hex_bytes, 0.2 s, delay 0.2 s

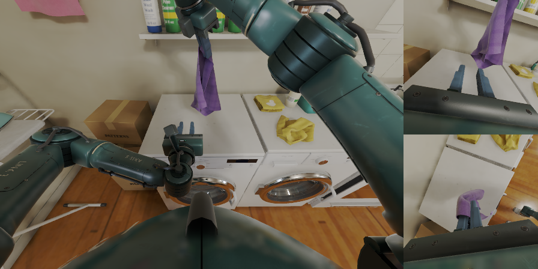R 16 116 480, 31 88 36, 62 10 -78, 2. L -52 308 352, 0 10 100, 100 0 0, 26. Base. Head 0 45. Camera 1358, 0 71 71, 100 0 0

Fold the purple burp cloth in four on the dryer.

7FC8398487977E78DCFF8800800800800800800C3F800800800800800
